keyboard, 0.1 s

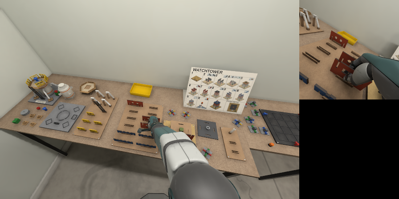R -2 701 352, -25 97 4, 17 0 99, 0, tips 15 43 124, 24 55 125, 6 55 125. Base. Head 91 50. Camera 732, 0 77 64, 100 0 0

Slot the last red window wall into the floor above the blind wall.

-
